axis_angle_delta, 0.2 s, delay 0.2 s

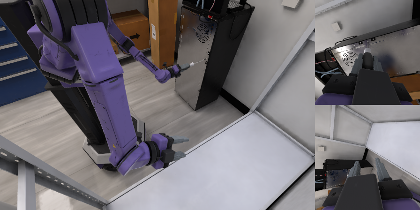R 440 -444 817, 81 31 -50, -21 -64 -74, 47. L 599 242 656, 89 46 0, -20 40 -89, 29. Base. Camera 354 -671 1312, 2 65 -76, 100 -6 -3

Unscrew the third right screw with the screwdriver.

right position: 0.0 0.0 0.0
left position: 0.0 -0.1 0.0; rotation: 0.89 0.45 -0.01 50.4; gripper: 2.0
base: 0.0 0.0 0.0
